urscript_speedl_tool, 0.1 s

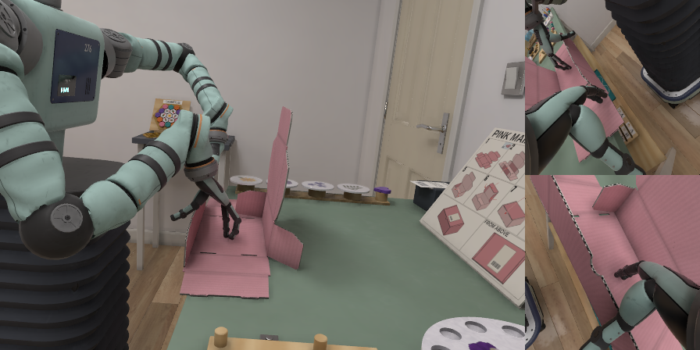R -99 290 764, -29 95 -12, 88 32 36, 81, tips 13 -26 93, 17 94 102, 3 100 98. L -129 273 1081, -1 97 25, -7 -25 96, 81, tips 13 24 95, 18 -103 96, 3 -103 97. Base. Camera 1117, 2 21 98, 100 -8 0

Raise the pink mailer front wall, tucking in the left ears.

speedl(in_tool([0.000, 0.000, 0.000, 0.00, 0.00, 0.00]), a=5) # right
rq_move(0) # right
set_thumb([0.000, 0.000, 0.000]) # right
set_index([0.000, 0.000, 0.000]) # right
set_middle([0.000, 0.000, 0.000]) # right
speedl(in_tool([0.079, -0.098, -0.010, 0.00, 0.00, 0.00]), a=5) # left
rq_move(0) # left
set_thumb([0.000, 0.000, 0.000]) # left
set_index([0.000, 0.000, 0.000]) # left
set_middle([0.000, 0.000, 0.000]) # left
set_base([0.000, 0.000, 0.00])
